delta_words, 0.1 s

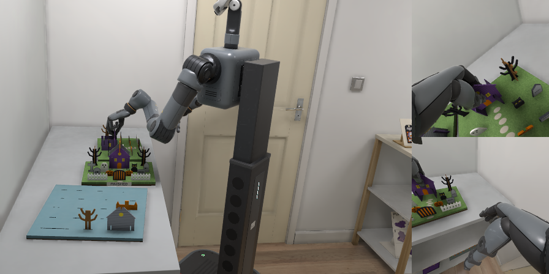R -139 686 2140, -19 85 -50, -86 10 50, 96, tips 17 -13 122, 29 106 123, 6 107 125, -18 107 121. L -393 665 1942, -7 100 0, 98 7 20, 0, tips 17 -42 123, 24 -56 124, 6 -55 124, -14 -43 57. Base. Camera 764, 3 32 95, 100 -9 0

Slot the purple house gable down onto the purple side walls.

R left 1 tipaway 0t500500500 L down 4 near 2 tipaway 0 open 1t504473486i499515494m500514492r500500500 B500500500
